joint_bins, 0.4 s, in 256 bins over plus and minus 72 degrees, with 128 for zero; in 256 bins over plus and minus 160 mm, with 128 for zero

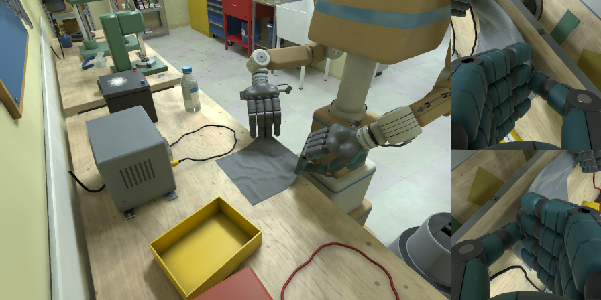R joints -22 -5 115 42 -79 -72, 335 -77 963, 34 66 -67, 35 58 74, 0, tips 0 -17 180, 43 4 184, 14 4 184, -14 4 184, -43 4 184. L joints -24 4 117 46 -73 -65, 332 131 962, 39 -60 -69, -41 56 -72, 0, tips 0 17 180, 43 -4 184, 14 -4 184, -14 -4 184, -43 -4 184. Torso joints 747. Camera 823 552 1514, -36 -69 -63, -87 50 -6

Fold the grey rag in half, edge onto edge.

148 128 131 113 103 185 0 128 128 128 128 128 128 128 128 128 128 128 128 128 128 128 147 122 135 102 96 179 0 128 128 128 128 128 128 128 128 128 128 128 128 128 128 128 128
